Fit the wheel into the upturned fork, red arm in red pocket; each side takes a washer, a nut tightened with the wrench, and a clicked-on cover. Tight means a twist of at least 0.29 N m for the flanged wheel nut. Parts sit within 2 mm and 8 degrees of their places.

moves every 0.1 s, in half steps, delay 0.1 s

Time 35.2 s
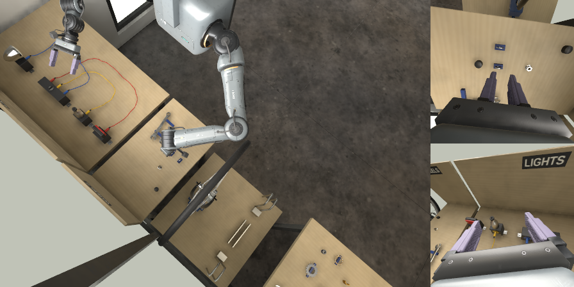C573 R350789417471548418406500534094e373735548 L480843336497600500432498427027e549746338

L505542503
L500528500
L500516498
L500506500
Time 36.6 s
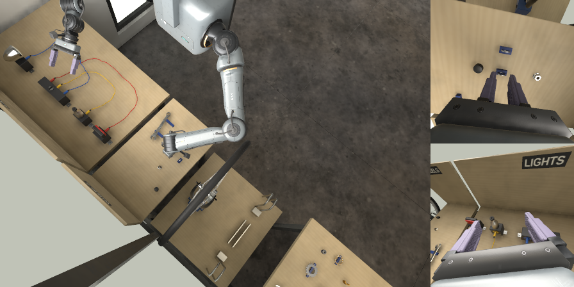C573 R350789417471548418406500534094e373735548 L481851337498600502435500424027e549751340

hold
hold
L500504500
L500508500
L500510502
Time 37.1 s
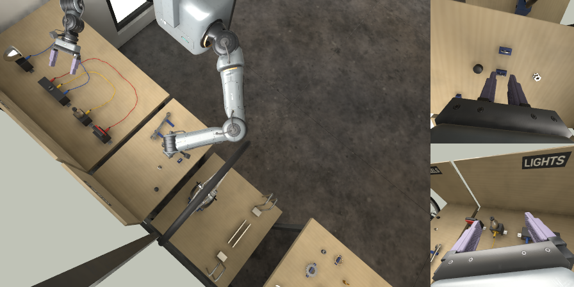C573 R350789417471548418406500534094e373735548 L481852337498600502435500424027e549751340

L500512500500498500500
L500512500
L500510500
L502510500
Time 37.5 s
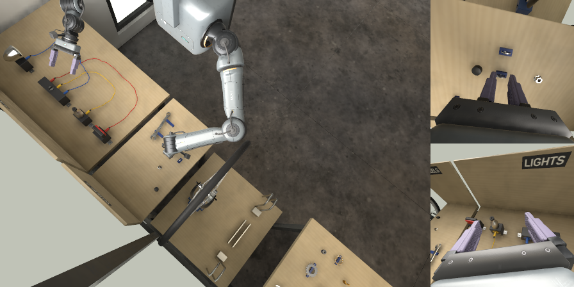C573 R350789417471548418406500534094e373735548 L481854337498600502435500424027e548752340

L502512500
L500512502502498502500
L500512500
L500512500500500500500
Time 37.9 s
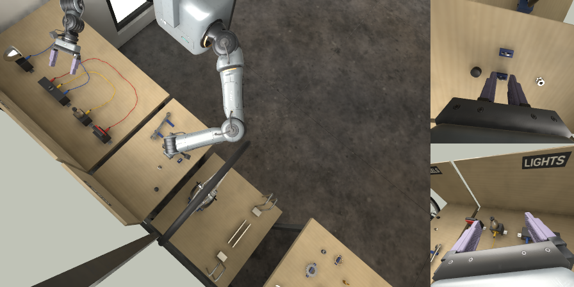C573 R350789417471548418406500534094e373735548 L481857337497600503436500423027e548753340

L500510500
L500510500
L500512500
L500512500e494500499
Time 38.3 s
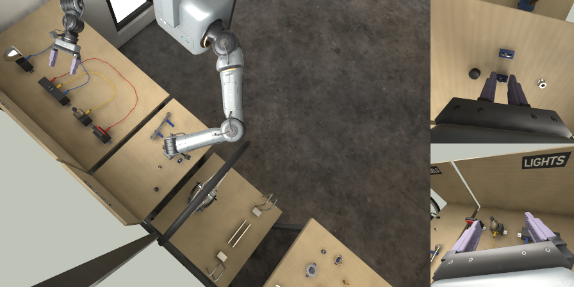C573 R350789417471548418406500534094e373735548 L481859337497600503436500423027e547754341

L500512500
L500510500
L500510502
L500510500
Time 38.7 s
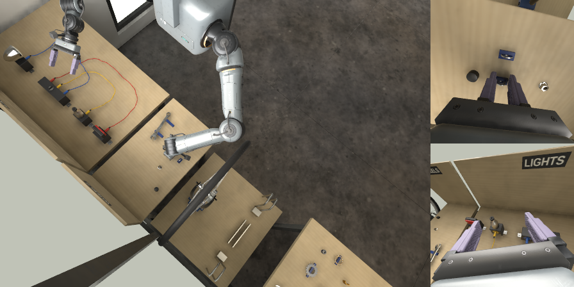C573 R350789417471548418406500534094e373735548 L481862337497600503436500423027e546755341

L500512500
L500500500
hold
hold
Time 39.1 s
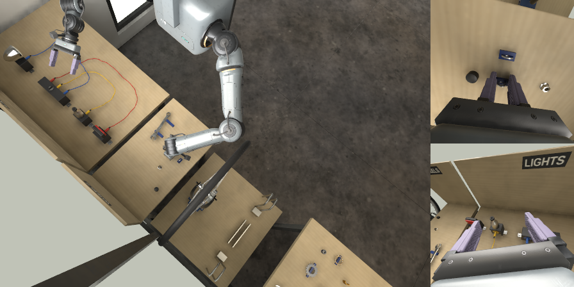C573 R350789417471548418406500534094e373735548 L481862337497600503436500424027e546755341

hold
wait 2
L502500500500500500473
hold
hold
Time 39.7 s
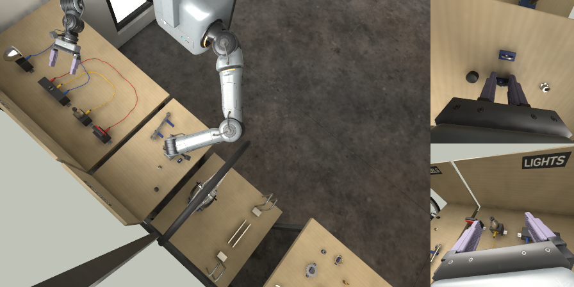C573 R350789417471548418406500534094e373735548 L481862337497600503436500423027e546755341

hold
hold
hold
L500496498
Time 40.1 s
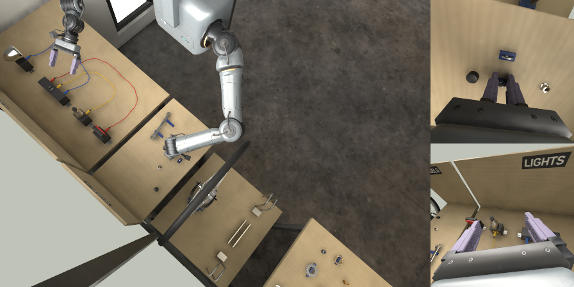C573 R350789417471548418406500534094e373735548 L481862337497600503436500423021e546755341

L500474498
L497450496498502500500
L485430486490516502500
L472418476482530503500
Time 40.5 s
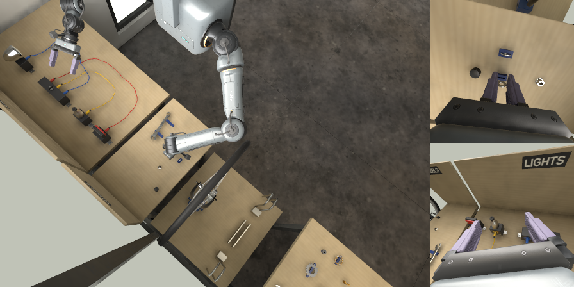C573 R350789417471548418406500534094e373735548 L481855336497600501434499425022e548753340

L460410468477540506500
L453408461471548507500
L451406460468552505500
L449406460469552507500e496454490
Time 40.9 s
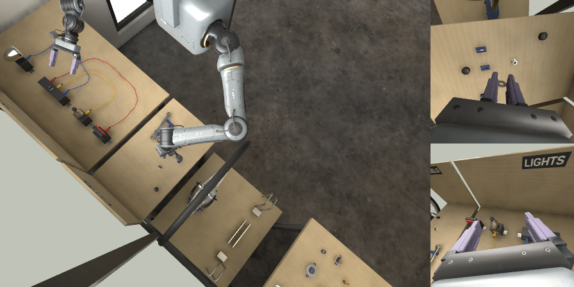C573 R350789417471548418406500534094e373735548 L472835329490598484414483452021e548744338

L449404462469552507500
L453404465469552507500
L455402471469550507500
L455402475469550507500
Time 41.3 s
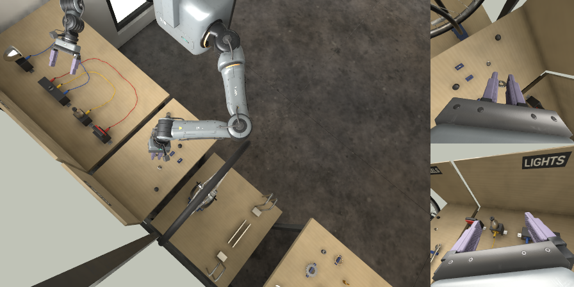C573 R350789417471548418406500534094e373735548 L461814321475591468404472495021e549735336

L458400481471552507500
L463398484469552507500
L466396490469552507500
L469394495469552507500e538470510
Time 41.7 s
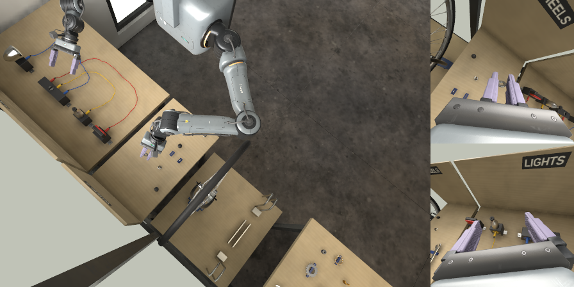C573 R350789417471548418406500534094e373735548 L452791317456581461412471538021e555729337

L471392499469552507500e539470512
L474392504469552507500e536474510
L475394508471552507500
L475394508471552507500
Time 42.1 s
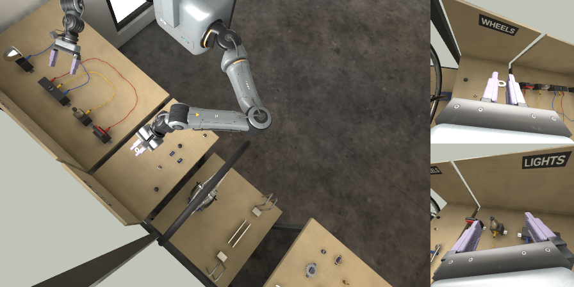C573 R350790417471548418406500534094e373735548 L446768318437569465436480574021e563723339

L477398508471550507500
L481408507473544507500
L487428504479534506500
L490450504487524504500
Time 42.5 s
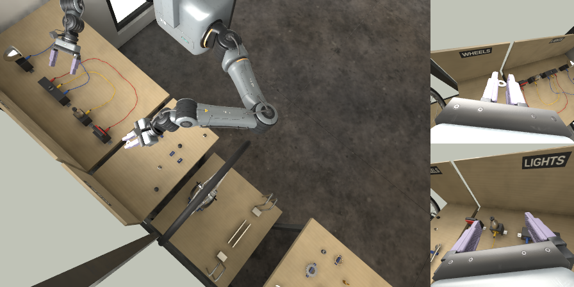C573 R350789417471548418406500534094e373735548 L441746319423559476467496594021e567719341

L494474503494512501500
L498492500498504500500
L498500500
hold
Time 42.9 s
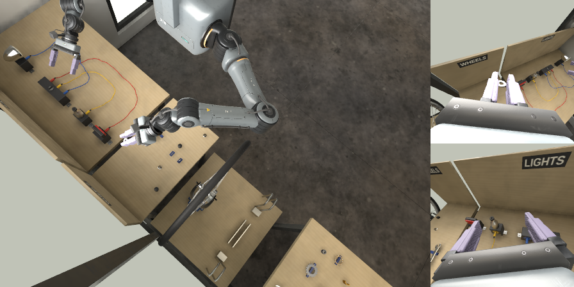C573 R350789417471548418406500534094e373735548 L440741320421557480475500597021e568718341

hold
hold
L500502500
hold
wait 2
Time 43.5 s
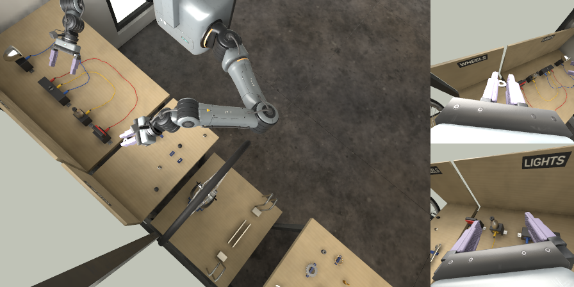C573 R350789417471548418406500534094e373735548 L440742320421557480475499597021e568718341

B500502500
B500507500
L500500500 B500514500
B500522500
B500530500
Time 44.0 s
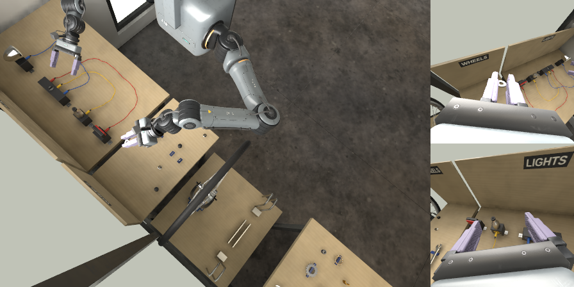C573 R352789415471548418406500534094e375735546 L442742318421557480475499597021e570718339

B500537500
B500544500
B499550500
B499554500
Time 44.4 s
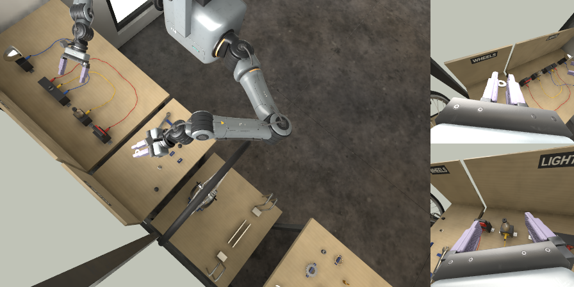C573 R364789405471548418406500534094e387735536 L454742308421557480475499597021e582718328

B500559500
B500563500
B500566500
B499568500
